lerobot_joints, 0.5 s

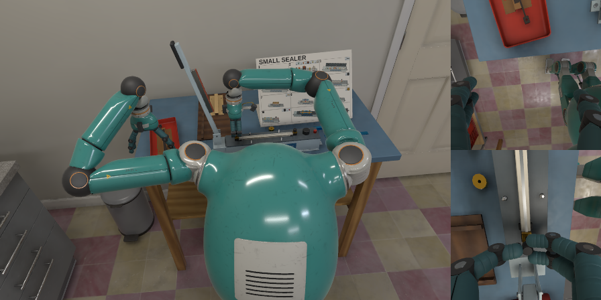R joints 135 23 -70 91 108 -95 -89, 367 129 94, -4 0 -100, -99 -15 4, 4, tips 0 -12 129, 12 8 130, -12 10 130. L joints 127 146 -55 137 -45 115 -60, 183 404 173, 0 0 -100, 0 -100 0, 126, tips 0 75 145, 12 -74 147, -12 -74 147. Torso joints 355. Base. Camera -555 18 826, 74 13 -66, 11 -99 -8
{"right_j1.pos": 134.9, "right_j2.pos": 22.9, "right_j3.pos": -70.0, "right_j4.pos": 91.2, "right_j5.pos": 108.2, "right_j6.pos": -94.9, "right_j7.pos": -88.8, "right_grip.pos": 3, "right_thumb_x.pos": 0.0, "right_thumb_y.pos": -12.0, "right_thumb_z.pos": 128.8, "right_index_x.pos": 11.5, "right_index_y.pos": 8.5, "right_index_z.pos": 130.3, "right_middle_x.pos": -11.5, "right_middle_y.pos": 9.6, "right_middle_z.pos": 129.9, "left_j1.pos": 127.4, "left_j2.pos": 146.5, "left_j3.pos": -55.2, "left_j4.pos": 136.8, "left_j5.pos": -45.1, "left_j6.pos": 115.4, "left_j7.pos": -60.0, "left_grip.pos": 100, "left_thumb_x.pos": 0.0, "left_thumb_y.pos": 75.1, "left_thumb_z.pos": 145.5, "left_index_x.pos": 11.5, "left_index_y.pos": -74.0, "left_index_z.pos": 146.6, "left_middle_x.pos": -11.5, "left_middle_y.pos": -74.0, "left_middle_z.pos": 146.6, "t1.pos": 354.9, "forward.pos": 0.0, "left.pos": 0.0, "turn_left.pos": 0.0}

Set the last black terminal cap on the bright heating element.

{"right_j1.pos": 133.7, "right_j2.pos": 23.2, "right_j3.pos": -70.5, "right_j4.pos": 92.2, "right_j5.pos": 107.5, "right_j6.pos": -94.4, "right_j7.pos": -88.4, "right_grip.pos": 0, "right_thumb_x.pos": 0.0, "right_thumb_y.pos": -9.9, "right_thumb_z.pos": 127.1, "right_index_x.pos": 11.5, "right_index_y.pos": 6.3, "right_index_z.pos": 129.3, "right_middle_x.pos": -11.5, "right_middle_y.pos": 8.3, "right_middle_z.pos": 128.9, "left_j1.pos": 127.4, "left_j2.pos": 146.5, "left_j3.pos": -55.2, "left_j4.pos": 136.8, "left_j5.pos": -45.1, "left_j6.pos": 115.4, "left_j7.pos": -60.0, "left_grip.pos": 100, "left_thumb_x.pos": 0.0, "left_thumb_y.pos": 75.1, "left_thumb_z.pos": 145.5, "left_index_x.pos": 11.5, "left_index_y.pos": -74.0, "left_index_z.pos": 146.6, "left_middle_x.pos": -11.5, "left_middle_y.pos": -74.0, "left_middle_z.pos": 146.6, "t1.pos": 354.9, "forward.pos": 0.0, "left.pos": 0.1, "turn_left.pos": 0.0}
